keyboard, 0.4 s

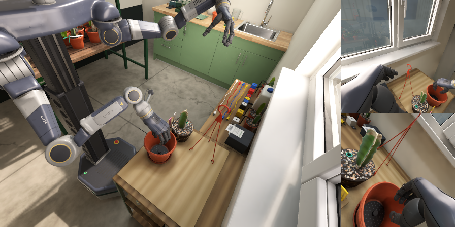R 4 610 414, 2 99 -11, 93 -6 -37, 25, tips 15 27 124, 21 67 126, 4 67 126, -12 67 121, -28 69 109. L 222 273 736, -45 78 -45, -61 10 79, 96, tips 15 12 123, 21 -106 124, 4 -106 125, -13 -107 122, -28 -104 102. Base. Camera 769, 6 73 68, 100 -9 0

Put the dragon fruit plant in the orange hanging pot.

R> d39 r54 w34 i2 e11 z43 thumb 0 -18 0 index 0 18 0 middle 0 17 0 ring 0 18 0 little 0 18 -1 L> d1
